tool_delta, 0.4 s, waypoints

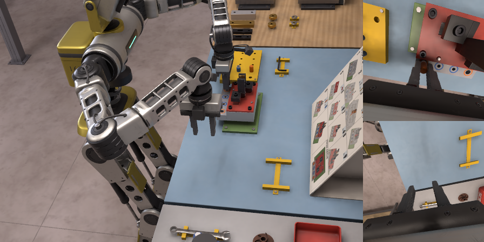R -48 938 1046, 0 100 0, 98 0 -21, 40. L 35 1056 1415, 0 100 1, -22 1 -98, 15. Base. Camera 2017, -8 65 76, 99 12 0

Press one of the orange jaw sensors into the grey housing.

R500499500 L500500510500500500486 B500500500
